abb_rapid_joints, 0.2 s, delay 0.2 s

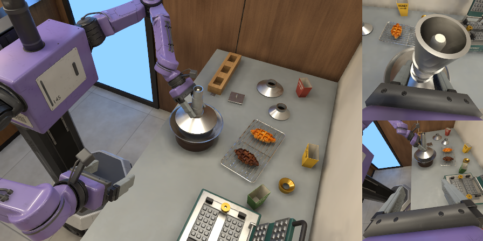R joints 151 53 26 83 24 -94 119, 523 -272 371, 2 79 -61, 100 1 4, 94. L joints 109 62 62 123 34 56 51, 566 191 169, 70 -18 -69, -24 -97 0, 55. Torso joints 699. Base. Camera 815 -514 956, -27 60 -75, 91 41 0
T_ROB_R: MoveAbsJ [150.9,52.5,26.0,82.9,23.7,-94.5,119.0], vmax, fine, tool0;
T_ROB_R: g_MoveTo 94.0;
T_ROB_L: MoveAbsJ [109.5,61.7,61.5,122.8,33.8,55.9,51.3], vmax, fine, tool0;
T_ROB_L: g_MoveTo 54.8;
Set_torso [699.2];
Set_base [0.0,0.0,0.0];

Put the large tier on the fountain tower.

T_ROB_L: MoveAbsJ [109.3,61.6,61.5,122.7,33.5,55.8,51.6], vmax, fine, tool0;
T_ROB_L: g_MoveTo 79.8;
